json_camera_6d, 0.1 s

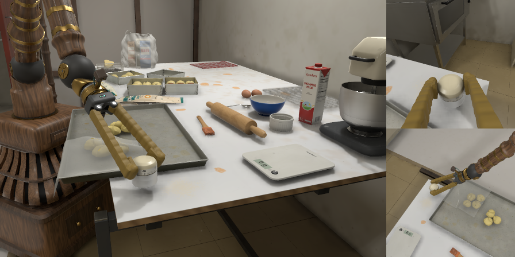R -117 83 738, 61 73 -31, -66 25 -70, 60. Camera 418, 1 -94 -35
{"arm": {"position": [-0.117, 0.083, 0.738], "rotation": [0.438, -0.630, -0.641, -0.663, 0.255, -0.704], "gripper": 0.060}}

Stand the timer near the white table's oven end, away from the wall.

{"arm": {"position": [-0.125, 0.100, 0.743], "rotation": [0.440, -0.628, -0.642, -0.666, 0.251, -0.703], "gripper": 0.051}}
